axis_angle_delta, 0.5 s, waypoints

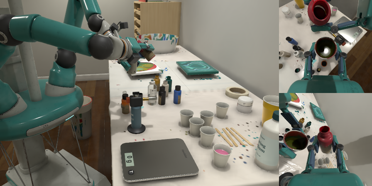R 579 199 286, 0 97 -24, 67 18 72, 34. L 525 179 230, 79 0 -62, 0 -100 -1, 47. Camera 1044 -456 473, -55 73 -41, 80 60 -1

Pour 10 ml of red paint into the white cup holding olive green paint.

right position: -0.9 -0.4 0.8; rotation: 0.25 -0.97 0.02 19.8; gripper: 3.2
left position: 0.0 0.0 0.0; gripper: 4.5
